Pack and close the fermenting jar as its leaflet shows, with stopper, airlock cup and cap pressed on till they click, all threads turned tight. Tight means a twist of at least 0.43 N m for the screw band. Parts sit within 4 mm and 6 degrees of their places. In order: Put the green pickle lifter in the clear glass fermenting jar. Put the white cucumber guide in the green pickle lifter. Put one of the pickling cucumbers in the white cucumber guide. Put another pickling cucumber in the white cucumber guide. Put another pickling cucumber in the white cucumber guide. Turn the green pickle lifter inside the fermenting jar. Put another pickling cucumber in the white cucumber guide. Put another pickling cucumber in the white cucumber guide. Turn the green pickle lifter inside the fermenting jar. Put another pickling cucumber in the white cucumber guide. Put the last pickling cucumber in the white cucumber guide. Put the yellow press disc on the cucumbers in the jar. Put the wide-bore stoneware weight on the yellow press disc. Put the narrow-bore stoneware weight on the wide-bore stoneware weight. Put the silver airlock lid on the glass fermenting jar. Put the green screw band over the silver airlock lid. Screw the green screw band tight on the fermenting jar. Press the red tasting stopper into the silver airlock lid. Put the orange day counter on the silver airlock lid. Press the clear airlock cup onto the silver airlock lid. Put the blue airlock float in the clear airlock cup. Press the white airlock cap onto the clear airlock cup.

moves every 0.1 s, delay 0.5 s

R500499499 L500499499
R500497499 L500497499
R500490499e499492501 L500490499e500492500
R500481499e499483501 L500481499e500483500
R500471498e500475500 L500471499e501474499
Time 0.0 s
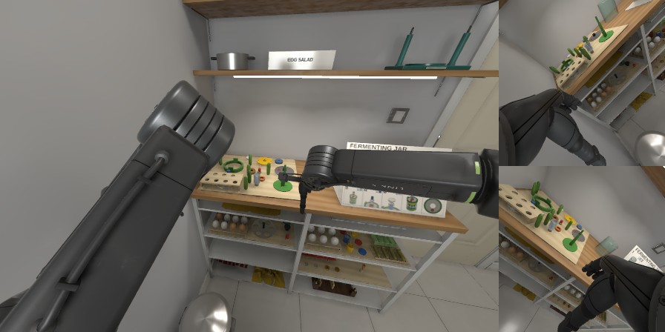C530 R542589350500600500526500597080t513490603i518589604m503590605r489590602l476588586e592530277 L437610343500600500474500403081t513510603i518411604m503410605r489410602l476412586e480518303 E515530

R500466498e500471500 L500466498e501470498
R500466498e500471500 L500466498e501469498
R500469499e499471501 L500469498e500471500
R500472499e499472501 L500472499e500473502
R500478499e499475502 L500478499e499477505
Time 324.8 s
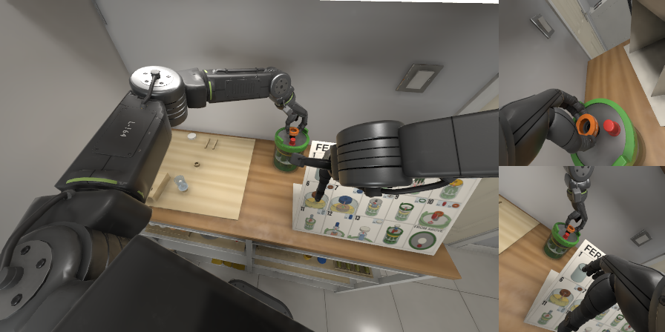C550 R543580307500600500540500591080t513490603i518589604m503590605r489590602l476588586e594503253 L541595375499600498407498464031t512484604i520441605m505440606r492464547l482465543e455543332 E524549

L500505498502500499500
hold
hold
hold
hold
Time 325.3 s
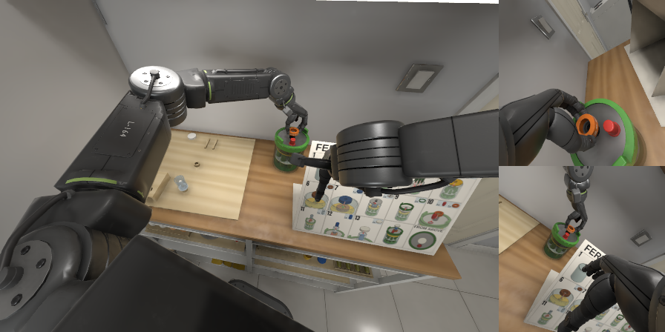C550 R543580307500600500540500591080t513490603i518589604m503590605r489590602l476588586e594503253 L541596375500600500407500464031t512484604i520441605m505440606r492464547l482465543e454543332 E524549

L500498499
L500496499
L500495499
Lt502480495i498509498m501510497
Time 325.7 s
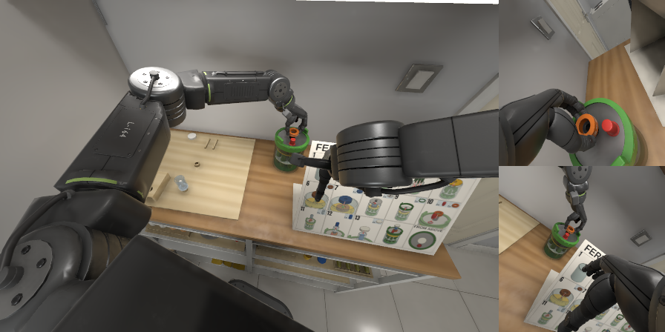C550 R543580307500600500540500591080t513490603i518589604m503590605r489590602l476588586e594503253 L542597375500600501407501464031t512484604i520441605m505440605r492464547l482465543e454544332 E524549

hold
hold
hold
hold
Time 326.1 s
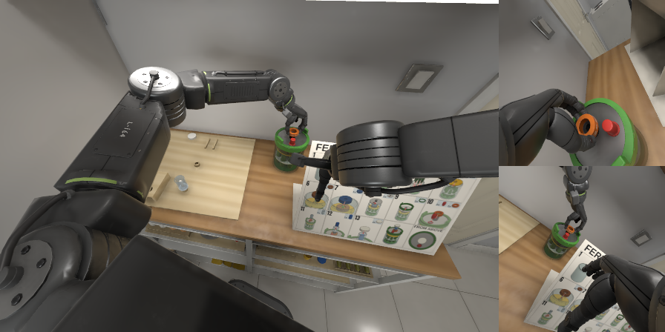C550 R543580307500600500540500591080t513490603i518589604m503590605r489590602l476588586e594503253 L541596375500600501407501464031t512484604i520441605m505440606r492464547l482465543e454544332 E524549

L500500498501500500500
L500501498502500500500
L500503498
L500505498502500500500
hold
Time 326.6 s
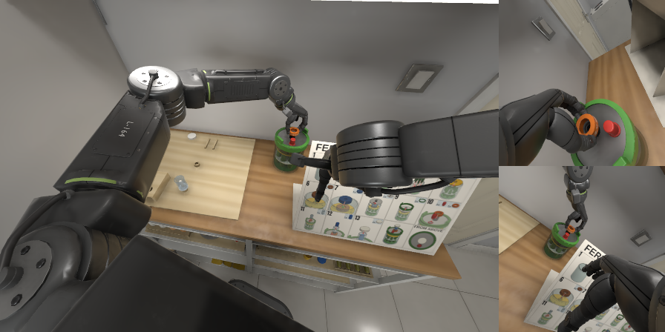C550 R543580307500600500540500591080t513490603i518589604m503590605r489590602l476588586e594503253 L541595375500600501407501464031t513484604i520440605m506440606r492464547l482465543e454543332 E524549

hold
hold
hold
hold
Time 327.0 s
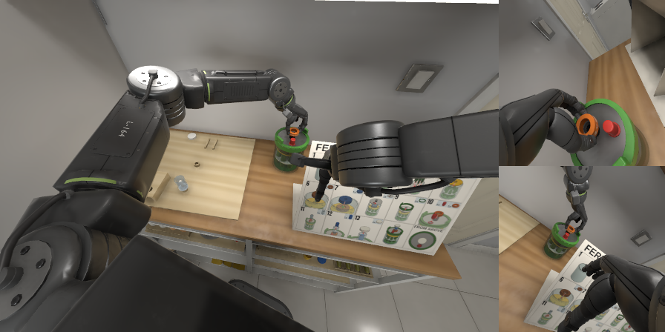C550 R543580307500600500540500591080t513490603i518589604m503590605r489590602l476588586e594503253 L542596375500600502407501464031t513484604i520440605m506440606r492464547l482465543e454543332 E524549

L500503499
L500507499
L500511499
L500512499e503504500
L500509499
hold
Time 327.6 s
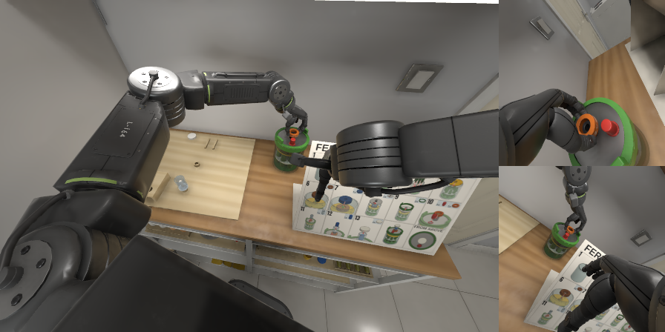C550 R543580307500600500540500591080t513490603i518589604m503590605r489590602l476588586e594503253 L542597374500600503407501464031t513484604i520440605m506440606r492464547l482465543e454544332 E524549

L500501498
Lt503481495
hold
hold
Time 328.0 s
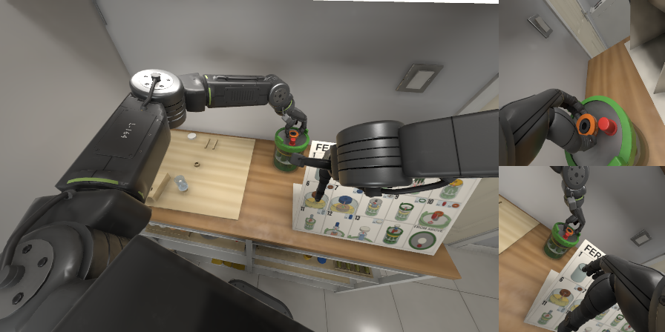C550 R543580307500600500540500591080t513490603i518589604m503590605r489590602l476588586e594503253 L542600375500600503407501464031t513484604i520440605m506440606r492464547l482465543e454545332 E524549

Lt501485497i499507498m500507498
Lt500495499i500502499m500502499
Lt499500500i500499500m500499500
Lt499501500i500499500m500499500
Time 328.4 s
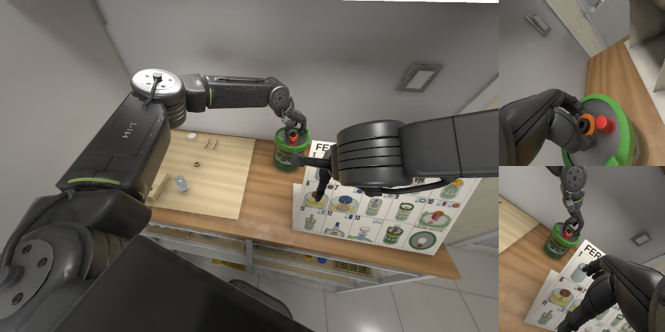C550 R543580307500600500540500591080t513490603i518589604m503590605r489590602l476588586e594503253 L542601375500600503407501464031t513484604i520440605m506440606r492464547l482465543e454545332 E524549

Lt499502500i500498500m500498500
Lt500502500i500498500m500498500
Lt500505500i500494500m500493500r500501501l500500501
Li500494500m500493500
Lt499503500r500502505l500501503
